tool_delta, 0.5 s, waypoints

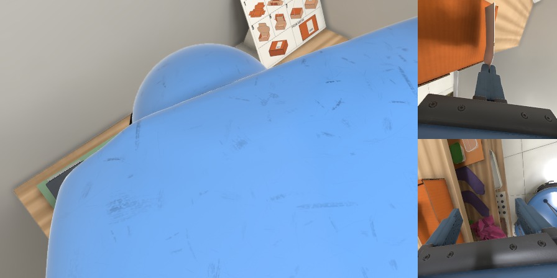R 340 809 578, -9 91 41, 65 36 -66, 94. L 197 757 691, 57 57 59, 40 -82 41, 0. Base. Camera 890, -1 78 63, 100 1 0

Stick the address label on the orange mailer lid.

R500500500 L499468510500500500501 B500500500
